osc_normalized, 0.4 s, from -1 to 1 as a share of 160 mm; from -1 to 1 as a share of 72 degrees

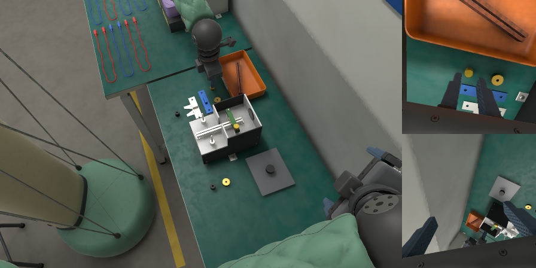R 898 -268 330, 22 56 -80, -61 -56 -56, 110. L 664 209 49, 0 0 -100, 28 -96 0, 26. Base. Camera 666 -416 836, -6 47 -88, 99 -6 -10

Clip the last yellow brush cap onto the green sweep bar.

[0.000, 0.000, 0.000, 0.000, 0.000, 0.000, -1.00, 0.001, 0.005, -0.184, 0.000, 0.000, 0.000, 0.53, 0.000, 0.000, 0.000]
